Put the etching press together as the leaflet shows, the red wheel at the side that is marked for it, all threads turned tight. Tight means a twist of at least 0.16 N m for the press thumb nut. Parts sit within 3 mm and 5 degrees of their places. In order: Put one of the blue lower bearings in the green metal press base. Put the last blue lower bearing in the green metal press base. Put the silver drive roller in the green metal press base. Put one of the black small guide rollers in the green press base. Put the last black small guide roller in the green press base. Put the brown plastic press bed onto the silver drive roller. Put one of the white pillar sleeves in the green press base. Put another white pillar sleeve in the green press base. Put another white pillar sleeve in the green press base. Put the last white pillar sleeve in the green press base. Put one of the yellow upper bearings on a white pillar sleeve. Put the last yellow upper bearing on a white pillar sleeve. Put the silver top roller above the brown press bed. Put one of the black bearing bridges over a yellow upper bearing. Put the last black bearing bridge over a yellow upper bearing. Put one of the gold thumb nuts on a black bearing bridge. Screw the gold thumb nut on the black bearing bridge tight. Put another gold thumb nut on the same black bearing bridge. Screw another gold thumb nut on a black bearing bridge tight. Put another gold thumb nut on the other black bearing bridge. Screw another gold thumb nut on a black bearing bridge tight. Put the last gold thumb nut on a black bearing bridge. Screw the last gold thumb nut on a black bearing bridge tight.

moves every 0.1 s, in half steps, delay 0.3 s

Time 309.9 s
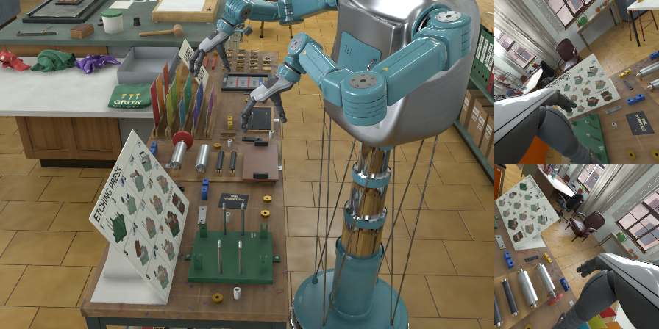C532 R469661648500600500407500464096t515488623i521606624m504606625e538628710 L510660552500600500593500536096t515512623i521394624m504394625e560615493

hold
R500504500 L500504500e502512502
R500512500e500510500 L500512500e504536504
R500524500e498522502 L500524500e505558506
R500536500e498532502 L500536500e505572508
R500546500e500538502 L498546500e507578507
R500554500e502542502 L500554500e509582509
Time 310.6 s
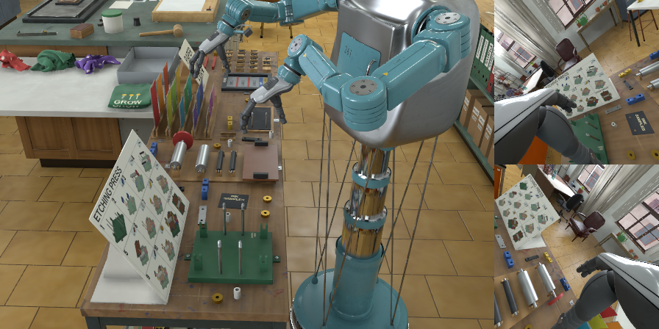C532 R469663648500600500407500464096t515488623i521606624m504606625e538629710 L510661552500600500593500536096t515512623i521394624m504394625e561618493

R500550500e500540502 L500550500e505574508
R500542500e498540502 L500542500e501564506
R500542500e498540502 L500544500e501564506
R500546500e498540500 L500546500e503566506
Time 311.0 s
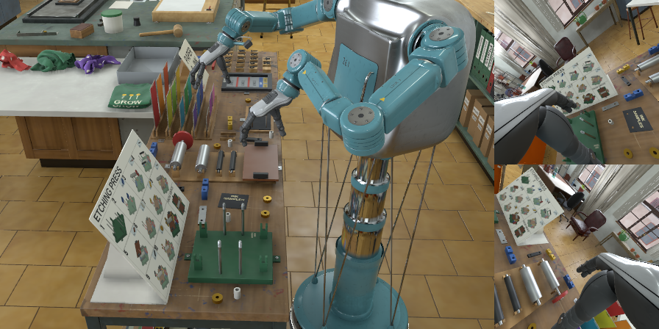C532 R469673648500600500407500464096t515488623i521606624m504606625e539637711 L510672552500600500593500536096t515512623i521394624m504394625e562635495

R500542500e496538502 L500542500e501560506
R500540500e496538502 L500540500e499560506
R500544500e496540502 L500546500e501564508
R500546500e498540502 L500546500e501564508
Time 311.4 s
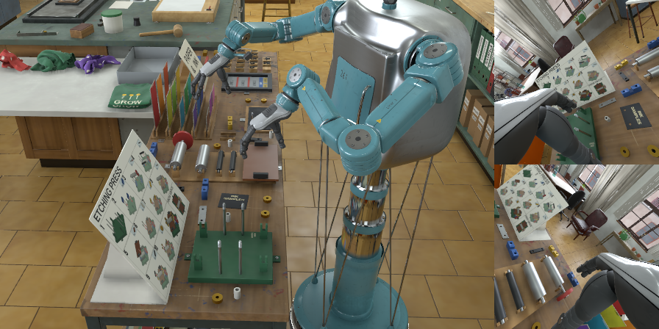C532 R469682648500600500407500464096t515488623i521606624m504606625e538646711 L510681552500600500593500536096t515512623i521394624m504394625e563649496

R500542500e496538502 L500542500e499562508
R500542500e496538502 L500542500e499562508
R498542500e496538502 L500542500e499564508
R500542500e496538502 L500542500e499566510
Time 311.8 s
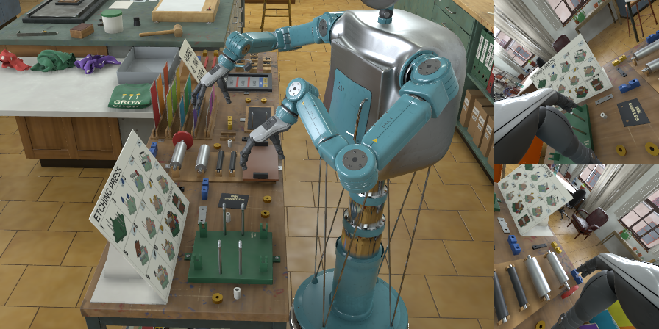C532 R469692648500600500407500464096t515488623i521606624m504606625e538654712 L510691552500600500593500536096t515512623i521394624m504394625e563662497

R500544500e498538502 L500544500e499568512
R500540500e496538502 L500540500e499568514
R500530500e496534502 L500530502e496564517
R500518500e496522502 L500518502e498548516
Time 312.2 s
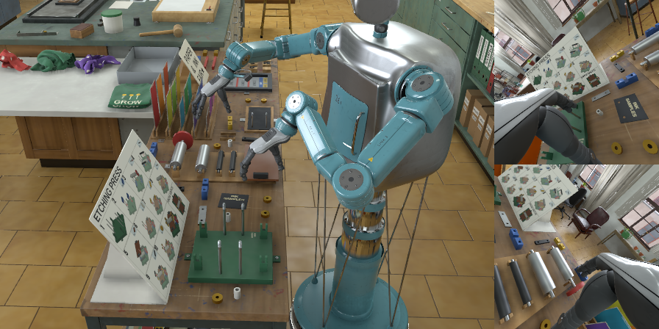C532 R469701648500600500407500464096t515488623i521606624m504606625e537662712 L510700552500600500593500536096t515512623i521394624m504394625e562676499

Le501526512
hold
hold
R500502500
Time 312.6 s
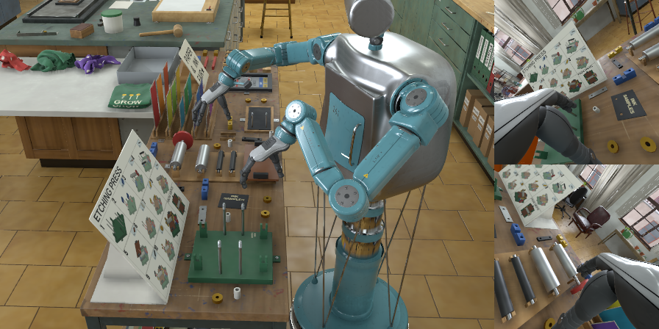C532 R469706648500600500407500464096t515488623i521606624m504606625e537669713 L510705552500600500593500536096t515512623i521394624m504394625e562689502

hold
R502498504t500503501i500497501m500497500 L504502496500502500500
R509488511t500508501i500492501m500491500 L512500481502508500500
R518476520t500512501i500489501m500488500 L520500462504516502500
R532460533t500511500i500488500m500488500 L533502434508526501500
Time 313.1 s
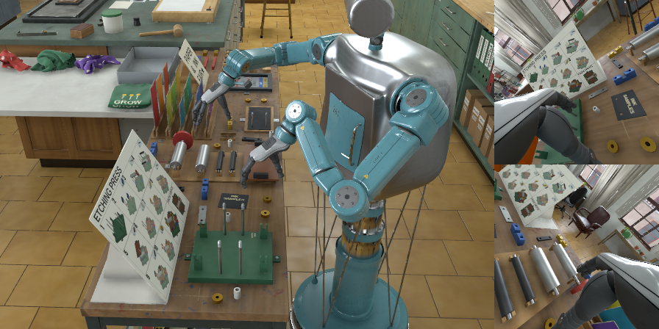C532 R469706648500600500407500464096t515488623i521606624m504606625e537669713 L510705552500600500593500536096t515512623i521394624m504394625e562690503

R541446544t500511500i500489500m500488500 L545502413512534503500
R543440550t500502500i500499500m500499500 L556502398514542503500
R541444548t500513500i500493500m500495500 L561502389514546501500
R532456539t500504500i500498500m500497500 L561500387514548499500
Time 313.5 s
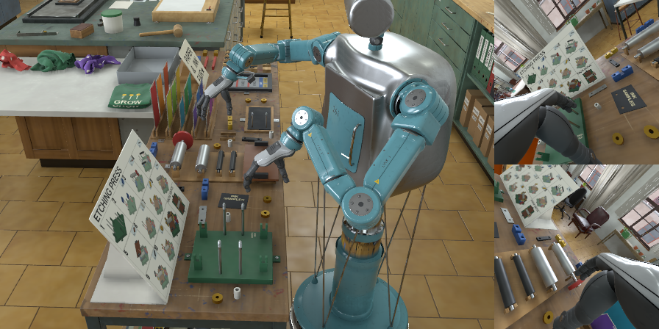C532 R472701652500600500407500464079t515500624i521593626m504594625e541667716 L514705545499600503597500525096t515512623i521394624m504394625e571690493

R523470528t500504500i500496500m500495500 L559500389514546499500
R512486515t500508500i500495500m500496500 L553498396514542499500
Rt501521497i500487499m500493499 L545498407512536497500
R498500500t500502500i500498500m500498500 L533498428510528497500
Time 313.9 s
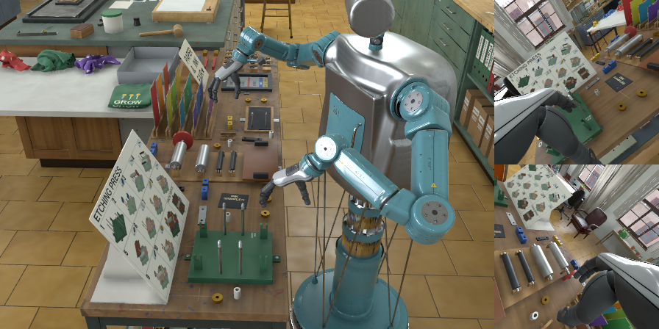C532 R481690662499600500407499464061t515510625i521586626m504587625e550673716 L526706522502599513600499492096t515512623i521394624m504394625e605677470

Rt500491500i500505500m500502500 L523500453506520499500
Ri500507500 L512500477502512500500
hold
hold
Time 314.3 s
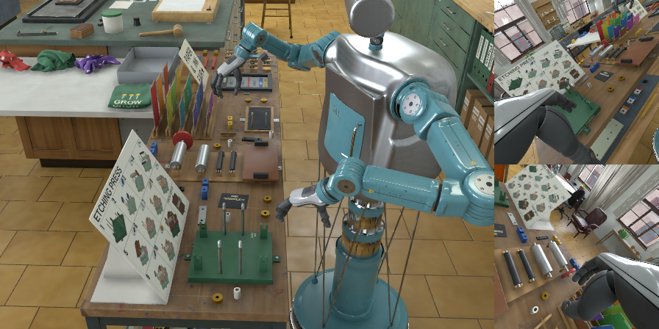C532 R482688664500600500407500464042t516523624i521577625m504581625e551674716 L536705503508598520594500466096t515512623i521394624m504394625e624658464

hold
hold
hold
Lm500502500
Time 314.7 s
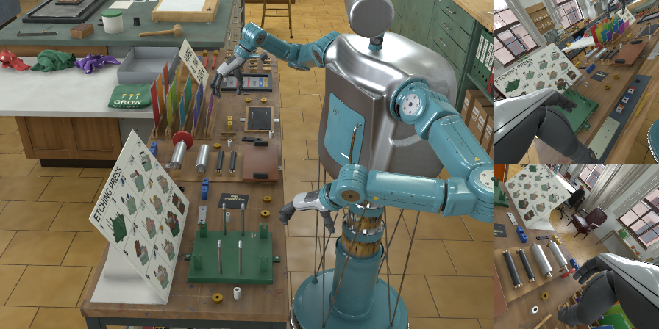C532 R482688664500600500407500464060t515510624i521584625m504585625e551674716 L538705500509597521592500461096t515512623i521394624m504394625e625656464

Li498500500m500519499
Li496500500m500544485
Li495500500m501554462
Lm502540457
Li498500500m502517470
hold
